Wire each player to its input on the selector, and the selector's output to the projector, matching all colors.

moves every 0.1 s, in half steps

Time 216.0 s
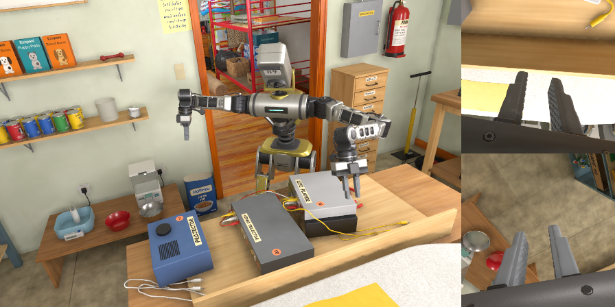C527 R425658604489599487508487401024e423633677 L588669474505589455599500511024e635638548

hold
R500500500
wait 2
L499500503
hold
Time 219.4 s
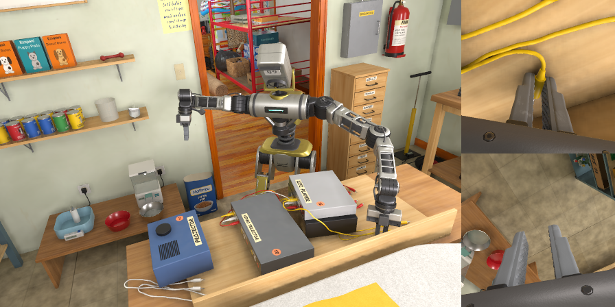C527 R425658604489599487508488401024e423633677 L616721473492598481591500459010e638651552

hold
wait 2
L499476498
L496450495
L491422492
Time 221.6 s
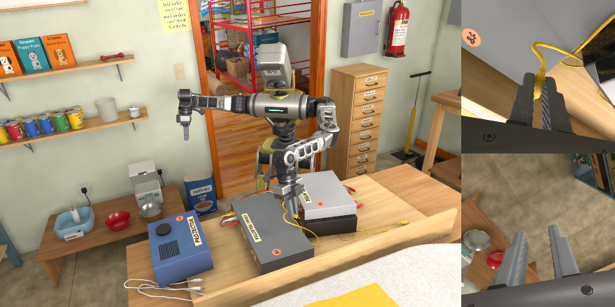C527 R425658604489599487508488401024e423633677 L534685476512596475570510571010e581638539

L420526604518438498500
L435526603516446499500
L445526596512456498500
L455528588508466499500
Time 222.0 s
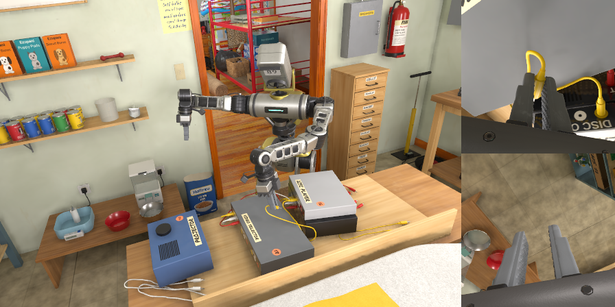C527 R425658604489599487508488401024e423633677 L520690497519598491540501592010e569641542

L460526583504474501500
L468522569501480502500
L476518554501484502500
L487510532
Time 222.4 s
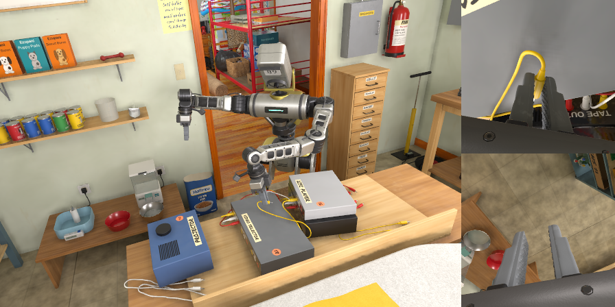C527 R425658604489599487508488401024e423633677 L514695511519598494527500596010e569645543

hold
L500500500
hold
hold
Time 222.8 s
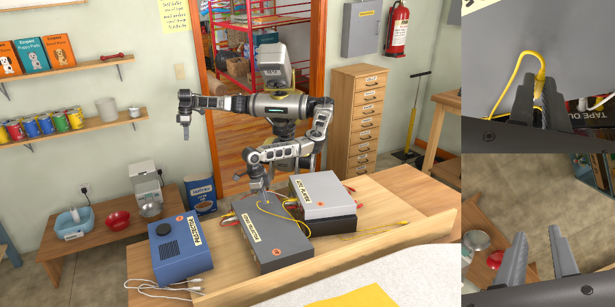C527 R425658604489599487508488401024e423633677 L514695511519598495527500596010e569646543

L502518508
L504534513
L504538513499498498500
L502528508
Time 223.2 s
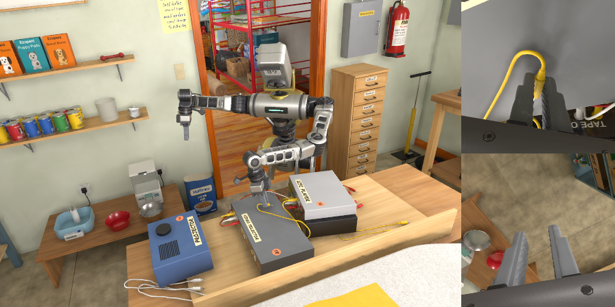C527 R425658604489599487508488401024e423633677 L514701513520598495526500596010e570649543

L501518504500500500500
hold
L500500500
hold
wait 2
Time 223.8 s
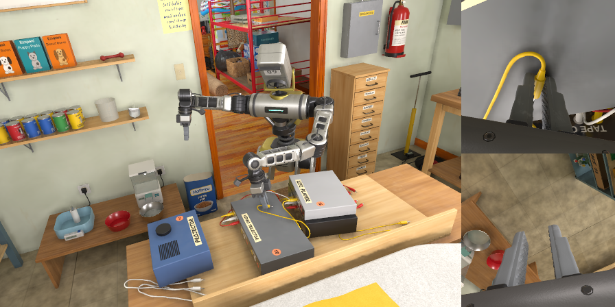C527 R425658604489599487508488401024e423633677 L514702514520598495526500596010e570650543

L500500500500500500514
hold
hold
hold
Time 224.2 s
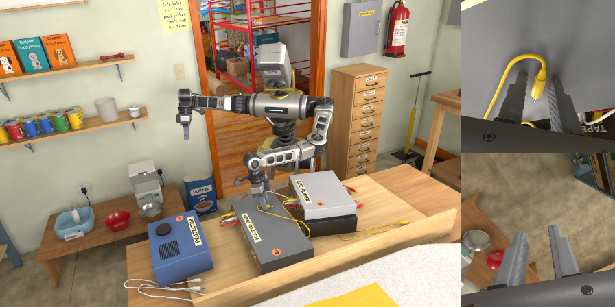C527 R425658604489599487508488401024e423633677 L514702514520598495526500596024e570650543

L500490500
L500474500
L496452501
L488432502
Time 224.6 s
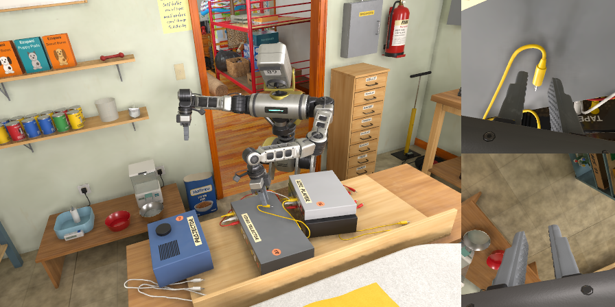C527 R425658604489599487508488401024e423633677 L514695514520598494526500596024e570648543

L483430506
L483444506
L489466504
hold
